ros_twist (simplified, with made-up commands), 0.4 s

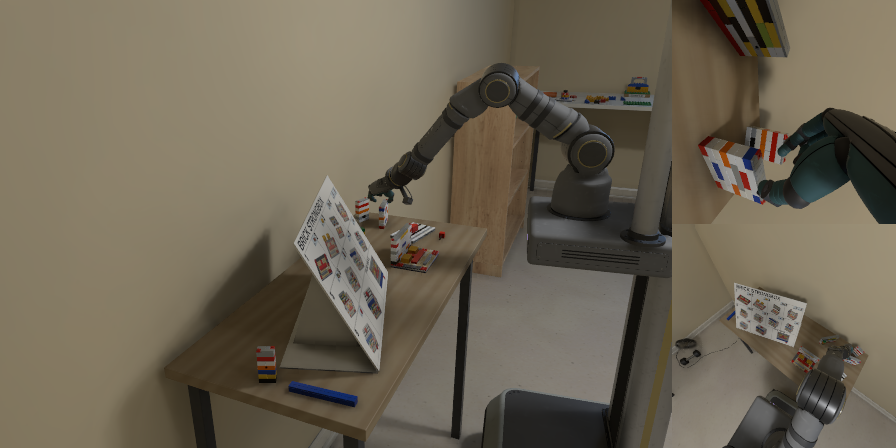R 599 -138 92, 4 -68 -73, 100 6 0, 19, tips 12 17 104, 13 62 105, 5 36 62. Base. Camera 225 1447 654, 29 -88 -37, -95 -30 -3

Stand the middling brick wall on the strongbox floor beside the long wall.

twist: {linear: {x: 0.006, y: -0.057, z: -0.063}, angular: {x: 0.00, y: 0.00, z: 0.00}}
gripper: {position: 0.019}
thumb: {thumb_x: 0.000, thumb_y: 0.000, thumb_z: 0.000}
index: {index_x: 0.000, index_y: 0.000, index_z: 0.000}
middle: {middle_x: 0.000, middle_y: 0.000, middle_z: 0.000}
cmd_vel: {linear: {x: 0.000, y: 0.000}, angular: {z: 0.000}}
